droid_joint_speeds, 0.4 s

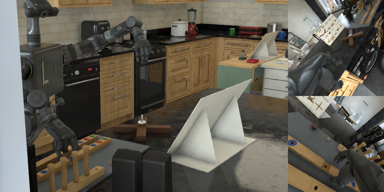R joints 59 99 -70 118 62 -49 46, 381 -473 47, 0 0 -100, 97 -23 0, 45, tips 15 17 124, 24 77 126, 6 77 125, -10 40 66, -22 39 60. L joints 109 82 -81 96 113 -83 -26, 405 402 251, 0 -1 -100, -71 71 -1, 49, tips 15 -15 124, 24 -79 125, 7 -79 126, -10 -40 66, -21 -39 59. Torso joints 339. Camera 1015 -1696 625, -26 93 -25, 96 27 1

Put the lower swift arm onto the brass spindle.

[-0.06, -0.03, -0.07, -0.02, -0.13, 0.10, 0.09, 0.53, 0.000, 0.000, 0.000, 0.000, 0.000, 0.000, 0.000, 0.000, 0.000, 0.000, 0.000, 0.000, 0.000, 0.000, 0.000, 0.00, 0.00, 0.00, 0.00, 0.00, 0.00, 0.00, 0.48, 0.000, 0.000, 0.000, 0.000, 0.000, 0.000, 0.000, 0.000, 0.000, 0.000, 0.000, 0.000, 0.000, 0.000, 0.000, 0.000]
